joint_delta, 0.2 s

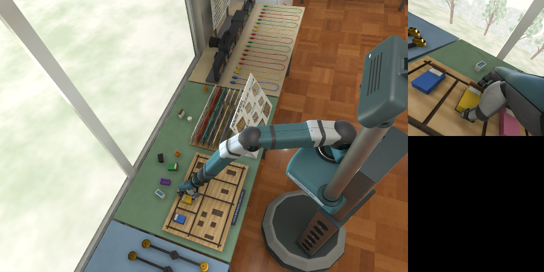R joints -53 80 69 -6 30, 447 566 824, -19 24 -95, 87 50 -5, 37, tips 16 10 125, 16 79 125, 6 45 63. Torso joints 797. Base. Camera -158 696 2203, 51 -27 -82, -61 -78 -12

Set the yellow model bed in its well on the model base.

R502503508473498485t501520498i501481497m500500501 B500500500
